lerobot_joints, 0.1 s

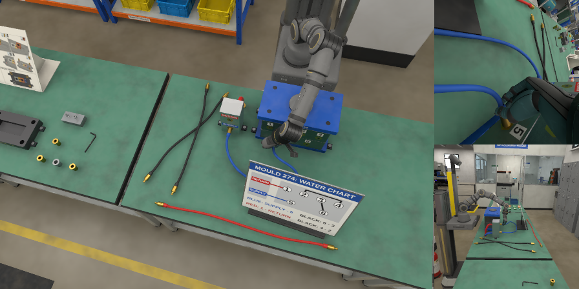R joints -23 49 -33 78 3 66 65, 515 -31 54, -36 24 -90, 23 -91 -33, 7, tips 15 27 105, 18 47 106, 3 47 105. Torso joints 582. Base. Camera 1066 -46 1268, -38 -16 -91, -25 97 -7
{"j1.pos": -23.5, "j2.pos": 49.4, "j3.pos": -32.6, "j4.pos": 78.5, "j5.pos": 3.4, "j6.pos": 65.7, "j7.pos": 65.2, "grip.pos": 9, "thumb_x.pos": 14.9, "thumb_y.pos": 27.4, "thumb_z.pos": 104.6, "index_x.pos": 17.7, "index_y.pos": 47.4, "index_z.pos": 105.7, "middle_x.pos": 2.5, "middle_y.pos": 46.9, "middle_z.pos": 104.9, "t1.pos": 581.6, "forward.pos": 0.0, "left.pos": 0.0, "turn_left.pos": 0.0}

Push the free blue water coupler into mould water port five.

{"j1.pos": -23.3, "j2.pos": 49.6, "j3.pos": -32.5, "j4.pos": 78.1, "j5.pos": 3.4, "j6.pos": 65.8, "j7.pos": 65.3, "grip.pos": 0, "thumb_x.pos": 13.9, "thumb_y.pos": 37.4, "thumb_z.pos": 100.6, "index_x.pos": 17.3, "index_y.pos": 44.3, "index_z.pos": 102.7, "middle_x.pos": 3.4, "middle_y.pos": 48.4, "middle_z.pos": 103.9, "t1.pos": 581.5, "forward.pos": 0.0, "left.pos": 0.0, "turn_left.pos": 0.0}
